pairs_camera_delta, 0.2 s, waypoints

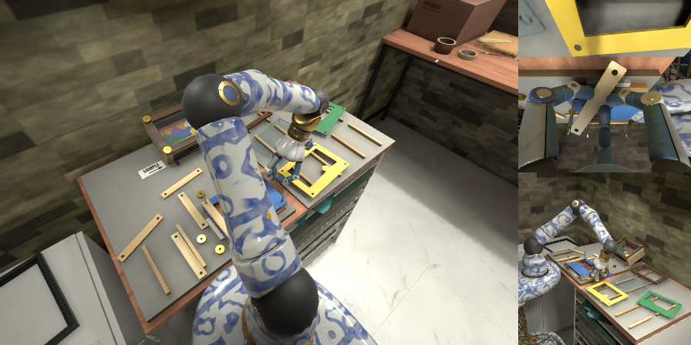R 49 20 768, -36 79 49, 20 58 -79, 18, tips 0 -25 133, 6 8 133, -14 8 131. Base. Camera 663, 0 -64 -77

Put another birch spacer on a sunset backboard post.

position x=-4 y=-7 z=-10 rotation rx=-0.1 ry=-0.1 rz=+0.0 grip=-15 thumb thumb_x=+0 thumb_y=+4 thumb_z=-2 index index_x=-2 index_y=-5 index_z=-3 middle middle_x=+0 middle_y=+0 middle_z=+0 | base forward=+0 left=+0 turn_left=+0.0
